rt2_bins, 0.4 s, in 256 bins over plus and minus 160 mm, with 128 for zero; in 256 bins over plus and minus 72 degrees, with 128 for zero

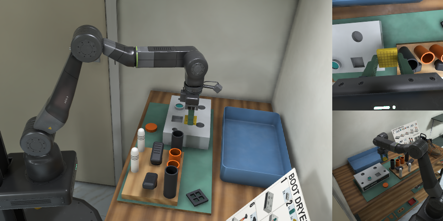R 642 -50 978, 2 1 -100, -24 -97 -1, 45. Base. Camera 394 -1035 1673, 13 82 -55, 99 -12 5

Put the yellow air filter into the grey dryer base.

0 114 209 122 130 125 127 171 128 128 128
